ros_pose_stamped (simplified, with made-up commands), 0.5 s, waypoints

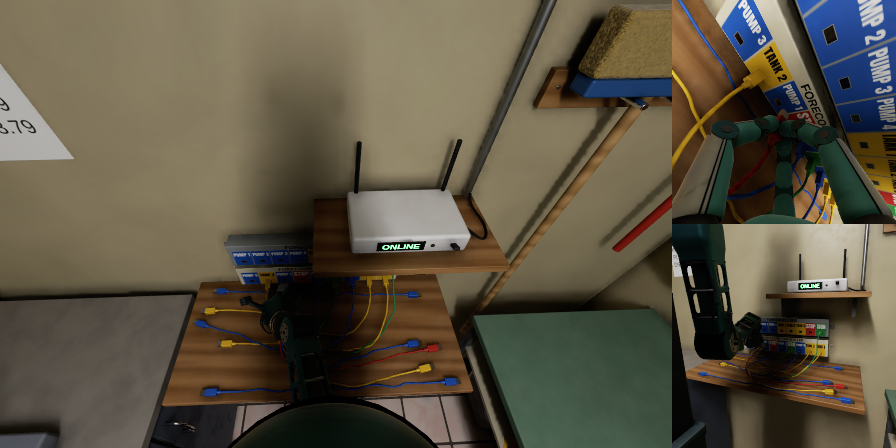R 543 131 995, 87 1 -49, 27 -85 45, 6, tips 0 -16 151, 2 1 150, -13 8 151. Base. Camera 110 -2 1733, 68 -2 -73, -3 -100 0
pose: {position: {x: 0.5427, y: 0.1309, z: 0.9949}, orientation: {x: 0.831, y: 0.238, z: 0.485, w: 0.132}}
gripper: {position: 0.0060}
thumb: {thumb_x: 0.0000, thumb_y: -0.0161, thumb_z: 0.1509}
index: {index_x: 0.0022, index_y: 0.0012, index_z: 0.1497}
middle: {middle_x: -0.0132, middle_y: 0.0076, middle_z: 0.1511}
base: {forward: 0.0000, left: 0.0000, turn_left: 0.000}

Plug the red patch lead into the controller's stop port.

pose: {position: {x: 0.5448, y: 0.0910, z: 0.9669}, orientation: {x: 0.842, y: 0.170, z: 0.480, w: 0.177}}
gripper: {position: 0.0000}
thumb: {thumb_x: -0.0010, thumb_y: -0.0003, thumb_z: 0.1421}
index: {index_x: -0.0010, index_y: -0.0029, index_z: 0.1473}
middle: {middle_x: 0.0003, middle_y: -0.0064, middle_z: 0.1408}
base: {forward: 0.0002, left: 0.0000, turn_left: 0.000}
